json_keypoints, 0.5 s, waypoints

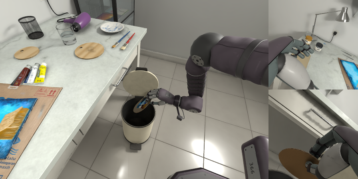R 493 -451 512, 73 2 -69, 69 0 73, 0, tips 15 34 139, 20 48 140, 4 47 139, -12 46 135, -28 46 121. L 529 408 1028, 52 -67 -53, -80 -60 -2, 114, tips 15 24 137, 21 -109 141, 4 -109 141, -13 -110 136, -28 -111 118. Camera 417 0 1148, 22 -61 -76, -93 -36 2
{"right": {"points": [405.5, -453.3, 594.7, 485.8, -451.2, 505.0, 499.5, -451.2, 519.5], "thumb": [14.6, 34.2, 138.6], "index": [19.9, 47.9, 139.7], "middle": [4.4, 47.1, 139.3], "ring": [-11.7, 46.3, 135.4], "little": [-27.6, 46.1, 120.8]}, "left": {"points": [466.7, 488.4, 1091.8, 475.1, 367.6, 1026.6, 582.3, 448.4, 1028.9], "thumb": [15.0, 24.4, 137.4], "index": [21.1, -109.3, 140.6], "middle": [4.0, -109.3, 140.5], "ring": [-12.6, -110.0, 135.9], "little": [-28.0, -111.1, 118.1]}}

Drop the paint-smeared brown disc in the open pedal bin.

{"right": {"points": [423.4, -461.8, 524.7, 502.2, -464.5, 433.7, 516.2, -465.3, 448.0], "thumb": [14.6, 45.2, 135.6], "index": [19.2, 38.3, 135.1], "middle": [4.8, 43.5, 137.5], "ring": [-12.4, 45.1, 134.3]}, "left": {"points": [466.7, 488.5, 1091.5, 475.1, 367.7, 1026.4, 582.3, 448.5, 1028.8]}}
